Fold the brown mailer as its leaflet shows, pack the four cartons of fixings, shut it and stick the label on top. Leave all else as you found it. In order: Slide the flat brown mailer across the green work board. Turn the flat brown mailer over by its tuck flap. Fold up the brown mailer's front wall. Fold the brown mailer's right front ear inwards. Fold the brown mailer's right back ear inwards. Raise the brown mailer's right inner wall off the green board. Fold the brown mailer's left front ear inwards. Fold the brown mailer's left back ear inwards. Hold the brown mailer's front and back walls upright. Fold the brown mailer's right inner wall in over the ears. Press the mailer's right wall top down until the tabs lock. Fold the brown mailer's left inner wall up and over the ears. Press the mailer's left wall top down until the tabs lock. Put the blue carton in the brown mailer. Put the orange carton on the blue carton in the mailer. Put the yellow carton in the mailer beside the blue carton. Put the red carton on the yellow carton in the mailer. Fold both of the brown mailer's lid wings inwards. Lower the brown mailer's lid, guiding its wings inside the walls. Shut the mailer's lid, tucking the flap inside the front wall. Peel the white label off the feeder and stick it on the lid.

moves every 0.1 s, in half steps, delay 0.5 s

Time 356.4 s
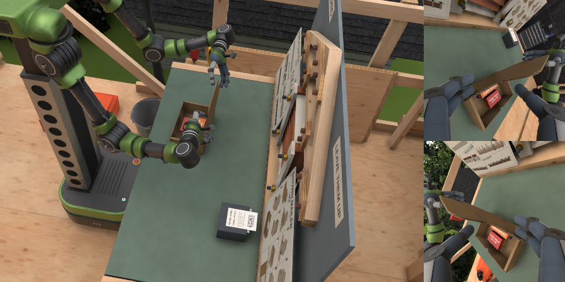C553 R516808501537561571526566430070t500456646i512543647m488543647e427814486 L529808559504560420447434447070t500544646i512457646m488457646e453812615

R485496511533520519500m500497500 L483498496477480528500
R487500512532524512500m500495500 L483498496475476523500m500503500
R488500514534526505500t500500499 L483498493472474517500m500504501
R491500514534526499500m500493501 L485500492471474513500m500505501
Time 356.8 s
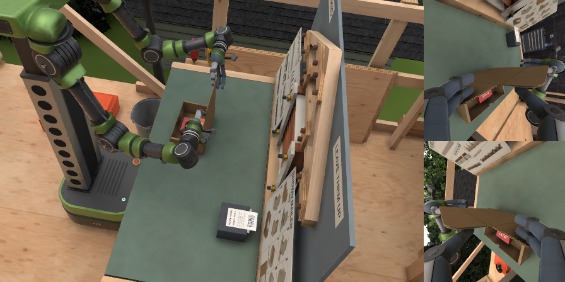C553 R514808501532559574503578437071t500456646i512543647m488545646e424816487 L527808559498558419471422444071t500544646i512457646m488455646e450814615

R492498515534522496500 L486500491468478510500m500507501
R496500514532516493500t500499500m500492501 L491500490466484507500m500508500
R501500513530512492500m500491500 L495502488467490505500
R500500506522506491500m500490500 L497500497477494502500m500509500
